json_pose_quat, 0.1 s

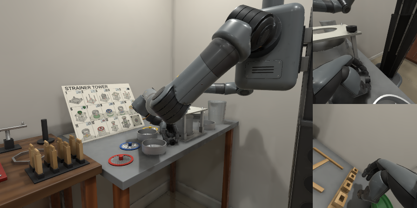R 698 -375 106, 24 -4 -97, 96 -12 24, 38, tips 16 20 123, 26 74 125, 6 74 125, -13 40 66. L 388 106 18, -49 25 -83, 36 93 7, 12, tips 15 -26 123, 25 -66 125, 6 -44 66, -13 -40 59. Base. Camera -35 775 312, 60 -79 -15, -80 -61 0
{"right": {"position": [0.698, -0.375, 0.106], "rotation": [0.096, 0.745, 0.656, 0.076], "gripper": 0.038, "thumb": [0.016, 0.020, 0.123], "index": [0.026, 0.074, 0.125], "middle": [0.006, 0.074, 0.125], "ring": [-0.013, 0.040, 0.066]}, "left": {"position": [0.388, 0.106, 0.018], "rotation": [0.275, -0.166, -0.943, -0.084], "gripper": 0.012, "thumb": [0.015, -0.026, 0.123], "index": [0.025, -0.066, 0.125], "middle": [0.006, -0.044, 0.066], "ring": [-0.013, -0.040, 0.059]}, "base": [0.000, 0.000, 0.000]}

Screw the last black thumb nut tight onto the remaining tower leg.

{"right": {"gripper": 0.037, "thumb": [0.016, 0.019, 0.123]}, "left": {"position": [0.388, 0.106, 0.025], "rotation": [0.257, -0.167, -0.949, -0.077], "gripper": 0.000, "thumb": [0.018, -0.036, 0.122], "index": [0.024, -0.057, 0.122], "middle": [0.006, -0.044, 0.063], "ring": [-0.013, -0.041, 0.057]}}
